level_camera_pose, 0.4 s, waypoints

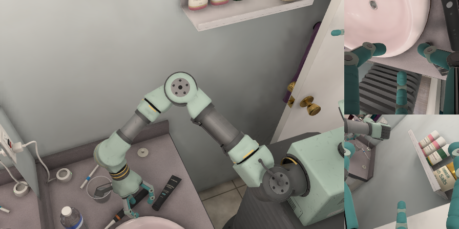R 505 530 749, -100 7 -7, -9 -33 94, 142, tips 0 -82 147, 71 41 147, -71 41 147. L -106 997 436, 31 91 -27, -68 41 61, 56, tips 0 36 147, 31 -17 147, -31 -17 147. Camera 1137, 0 77 64, 100 0 0
R626633437400507493491467594142t500500500i500500500m500500500 L474749359531591473432541561056t500500500i500500500m500500500

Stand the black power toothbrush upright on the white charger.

L465763370511599507426503567056
